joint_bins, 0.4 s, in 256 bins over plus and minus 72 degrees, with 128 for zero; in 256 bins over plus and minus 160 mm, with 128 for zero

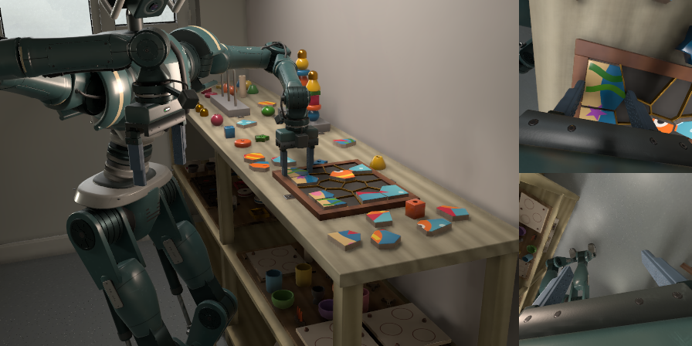R joints -9 109 20 113 -68 92 -152, 357 -394 260, 0 0 -100, 0 -100 0, 110. L joints 72 72 -92 128 -106 78 12, 331 279 33, 0 0 -100, 71 70 0, 65. Torso joints 431. Base. Camera 962 -1209 597, -42 84 -33, 90 44 -3

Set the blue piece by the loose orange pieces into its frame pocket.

128 128 128 128 128 128 128 255 129 128 129 129 129 129 128 185 128 128 128 128
